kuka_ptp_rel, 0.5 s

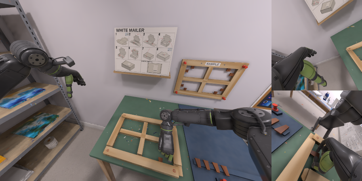R joints 87 32 -116 90 122 -83 -120, 357 -164 8, -4 -6 -100, -99 16 3, 9, tips 17 30 107, 18 62 108, 6 45 63, -10 43 56, -22 41 51. L joints 94 64 -61 102 76 -91 35, 502 331 337, 1 0 -100, -100 0 -1, 96, tips 15 12 123, 21 -106 124, 4 -106 125, -13 -107 122, -28 -104 102. Torso joints 400. Base. Camera 112 5 589, 84 4 -54, 5 -100 0

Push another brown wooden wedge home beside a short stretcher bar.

R: PTP_REL {A1 0.80, A2 -1.08, A3 -1.19, A4 0.04, A5 0.42, A6 0.66, A7 1.36}
R: GRIP(0.0)
L: PTP_REL {A1 0.05, A2 -0.02, A3 0.02, A4 -0.03, A5 0.02, A6 -0.05, A7 -0.02}
